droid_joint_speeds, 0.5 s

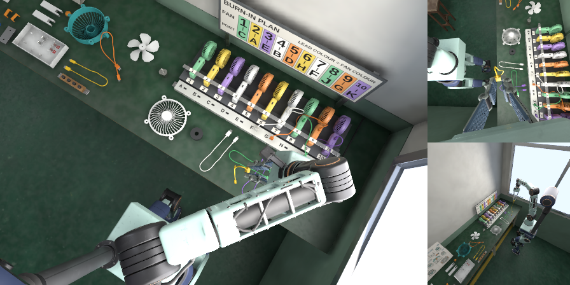R joints 11 10 -26 90 21 100 -140, 374 -126 440, -9 42 -90, 97 22 1, 15. Torso joints 373. Base. Camera 254 -89 1232, 16 12 -98, 52 -85 -1

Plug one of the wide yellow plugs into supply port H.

[0.00, 0.00, 0.00, 0.00, 0.00, 0.00, 0.00, 1.00, 0.000, 0.000, 0.000, 0.000]
